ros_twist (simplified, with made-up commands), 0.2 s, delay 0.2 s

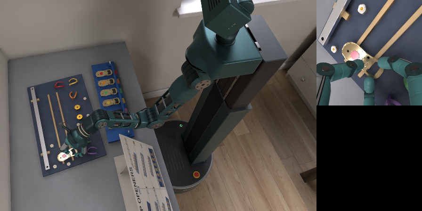R 627 64 36, 40 12 -91, -87 -26 -42, 30, tips 0 -19 150, 22 13 152, -22 13 152. Base. Camera 419 488 1135, -19 -46 -87, -97 24 9

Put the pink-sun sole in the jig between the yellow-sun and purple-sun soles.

twist: {linear: {x: 0.005, y: -0.057, z: 0.003}, angular: {x: 0.01, y: 0.00, z: -0.11}}
gripper: {position: 0.015}
thumb: {thumb_x: 0.000, thumb_y: 0.000, thumb_z: 0.000}
index: {index_x: 0.000, index_y: 0.000, index_z: 0.000}
middle: {middle_x: 0.000, middle_y: 0.000, middle_z: 0.000}
cmd_vel: {linear: {x: 0.000, y: 0.000}, angular: {z: 0.00}}
